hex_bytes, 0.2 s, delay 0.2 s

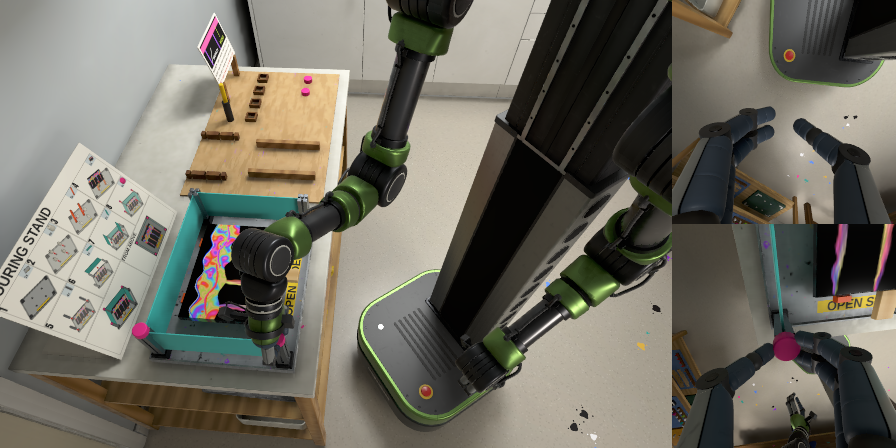R -133 792 287, 0 100 7, 9 -7 99, 19, tips 0 -17 143, 12 20 146, -12 18 146. L 319 1075 279, -4 100 -2, 86 4 52, 20, tips 0 19 145, 12 -18 146, -12 -18 146. Base. Camera 1748, -2 82 58, 100 2 0

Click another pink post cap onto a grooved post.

7FF7FA83B800800800F7C80075487580089584D80088984C800800800800800800D7A800800800800800800800800800800800800
